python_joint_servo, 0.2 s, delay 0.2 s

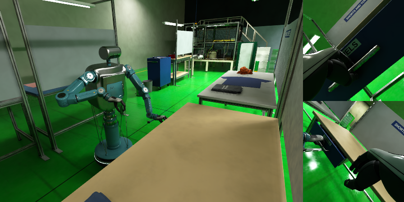R joints 37 68 -46 144 25 -57 51, 435 -189 908, 28 13 -95, 86 40 30, 28, tips 15 25 125, 21 68 125, 4 68 126. L joints 51 12 -93 39 -62 -55 144, 660 174 677, 77 4 -64, -64 -3 -77, 0, tips 13 -42 122, 21 -47 123, 4 -44 121. Torso joints 254. Base. Camera 1418 -1013 1435, -59 73 -34, 79 62 -3
right.servo_j([0.649, 1.188, -0.800, 2.510, 0.444, -0.987, 0.890])
right.gripper.move(0.028)
right.move_thumb(0.015, 0.025, 0.125)
right.move_index(0.021, 0.068, 0.125)
right.move_middle(0.004, 0.068, 0.126)
left.servo_j([0.885, 0.215, -1.618, 0.682, -1.086, -0.967, 2.520])
left.gripper.move(0.000)
left.move_thumb(0.013, -0.042, 0.122)
left.move_index(0.021, -0.047, 0.123)
left.move_middle(0.004, -0.044, 0.121)
torso.move(0.254)
base.move(0.000, 0.000, 0.000)

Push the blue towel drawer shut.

right.servo_j([0.646, 1.191, -0.800, 2.508, 0.443, -0.981, 0.891])
right.move_index(0.021, 0.069, 0.125)
right.move_middle(0.004, 0.069, 0.126)
left.servo_j([0.899, 0.216, -1.608, 0.692, -1.069, -0.949, 2.497])
left.move_thumb(0.019, -0.074, 0.105)
left.move_index(0.019, -0.030, 0.113)
left.move_middle(0.004, -0.042, 0.119)
base.move(0.025, 0.002, -0.001)
